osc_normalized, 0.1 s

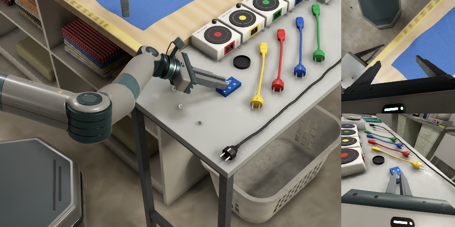R 807 -174 32, 85 6 -53, 7 -100 0, 11. L 550 162 129, 0 0 -100, 0 100 0, 128. Camera 546 -1374 1235, 6 67 -74, 99 -13 -4

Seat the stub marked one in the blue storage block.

[0.000, 0.000, 0.000, 0.000, 0.000, 0.000, 0.67, 0.000, 0.000, 0.000, 0.000, 0.000, 0.000, -1.00]
